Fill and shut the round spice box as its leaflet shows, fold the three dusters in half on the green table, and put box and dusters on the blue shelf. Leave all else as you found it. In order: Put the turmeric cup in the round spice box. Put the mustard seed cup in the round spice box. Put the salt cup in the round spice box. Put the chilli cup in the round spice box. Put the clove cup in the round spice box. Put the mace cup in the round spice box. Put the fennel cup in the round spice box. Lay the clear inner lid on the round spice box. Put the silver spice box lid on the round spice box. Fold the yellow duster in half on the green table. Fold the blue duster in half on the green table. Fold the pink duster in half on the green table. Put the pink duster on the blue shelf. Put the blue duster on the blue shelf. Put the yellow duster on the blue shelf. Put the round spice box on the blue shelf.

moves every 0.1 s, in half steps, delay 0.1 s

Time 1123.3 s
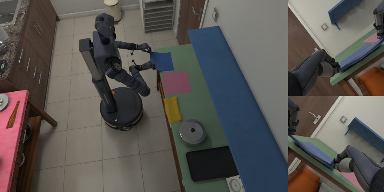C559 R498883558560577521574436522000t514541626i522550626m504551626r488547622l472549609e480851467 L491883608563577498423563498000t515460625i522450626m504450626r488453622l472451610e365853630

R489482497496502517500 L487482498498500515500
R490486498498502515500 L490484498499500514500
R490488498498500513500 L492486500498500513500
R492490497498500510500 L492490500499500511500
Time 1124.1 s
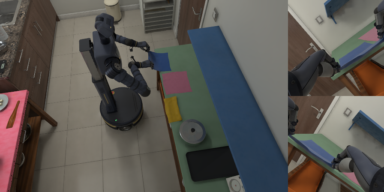C559 R494878557547586519583449523000t514541625i522551626m504551626r488547622l472549609e481850467 L487879607551586496414551497000t515460625i522450626m504450626r488453622l472451610e369844644

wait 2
R499500499 L497500500t501480492i498512495
R496500498t502511496e504496502 L493500498t502479492
R493502498 L487500498i498513495
R492502497 L483500499
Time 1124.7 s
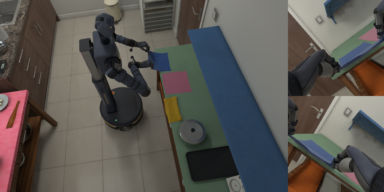C559 R494879557547586519583449523000t514541625i522550626m504551626r488547622l472549609e481850467 L486879607551586496414550497000t515459625i522449626m504450626r488453622l472451610e368843644

R489502497 L480502499
R489502497 L479504497
R490502498 L480504496
R490502498 L482502498e487488501
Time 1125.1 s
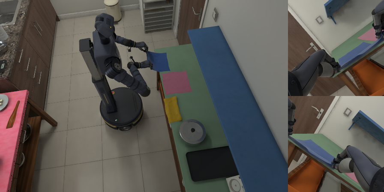C559 R492879557547586519583449523000t514541625i522550626m504550626r488547622l472549609e480851467 L482879606551586496414551497000t516460625i522449626m504450626r488453622l472451610e363842642

R493502498 L486500499e490488504
R496502498 L490500498e492494500
Rt502514496i498492497 Le495498497
Rt502515495i498491496m500496497
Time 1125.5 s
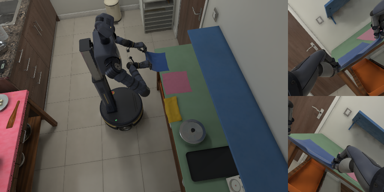C559 R490880556547586519583449523000t514541625i522550626m504550626r488547622l472549609e480851467 L479879606551586496414551497000t516460625i522449626m504450626r488453622l472451610e361840642

Rt502512496i498492497m500497498 L499502501
Rt502512496 L499502501499500501500
Rt502514495i499491496m501496498
Rt503516495i499490496
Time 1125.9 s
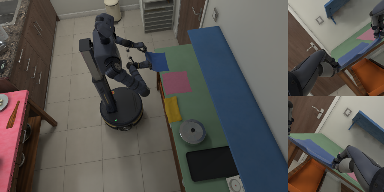C559 R490880556547586519583449523000t513541625i521550626m503551626r488547622l472549609e480851467 L479880606550586495414550497000t516460625i522449626m504450626r488453622l472451610e361840642

Rt503519494i498489496m501495498 L501498501
R501496499500500503500t503520492i498488495m501494497 L504496502501500501500
R506494500498500504500t503521492 L507494502500500503500
R508490500498500504500 L510492502498500504500
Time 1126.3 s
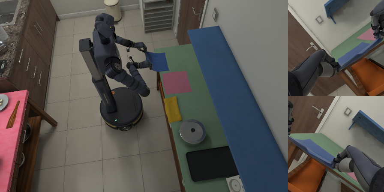C559 R491879556546587519584451523000t515542625i524551626m504551626r488547622l472549609e480851467 L480879606549587496413549497000t516460625i522449626m504450626r488453622l472451610e363840643

R511486501500500506500t502517493i496488495m500494497 L514488504500500506500
R514482501500500508500t501512496i496491497m500495498 L518484502500500508500
R518480500498500510500t501510497i497492497m500496498 L521482503498500510500
R524478500497500511500t502512496i499490496m500496498 L527480506498500513500
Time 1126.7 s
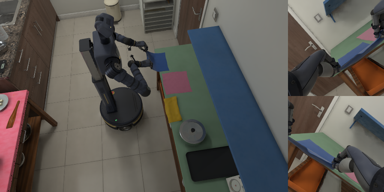C559 R494876557541589518587456523000t513542625i521551626m504551626r488547622l472549609e482849466 L483876606545589495410544496000t516460625i522449626m504450626r488453622l472451610e371838650

R525476501498500513500t503514495i499490496e520480498 L529478506498500513500
R528476502498500513500t503516494i499489496m500495497e521478497 L532478506498500513500
R531480502498500513500t503518493e519480497 L532480506499500514500
R534484502498500513500t503520493i498488495 L534480508499500514500
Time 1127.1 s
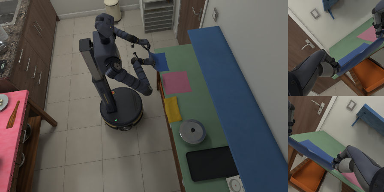C559 R499871557532593517590464524000t514541625i523550626m503551626r488547622l472549609e486845466 L489872607536593494407535496000t516459625i522449626m504450626r488453622l472451610e383836657

R535486501496500514500t503521492i497488495m501494497 L535482506499500514500
R537488502496500514500 L536488508498500513500
R537492505498500513500 L536492508498500513500
R537496505498502513500 L538492506496500514500
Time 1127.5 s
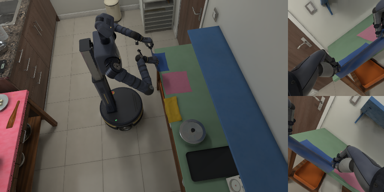C559 R506869558522596515593474525000t514543625i523551626m503550626r488547622l472549609e489842466 L497869609526596492404526495000t516459625i522449626m504450626r488453622l472451610e395836659

R538496504498502513500e513482499 L539494508498500515500
R538498504499500514500e514480498 L539498508499500514500
R538502504499500514500 L539500508498500513500
R538504504496500514500 L539502508498500513500
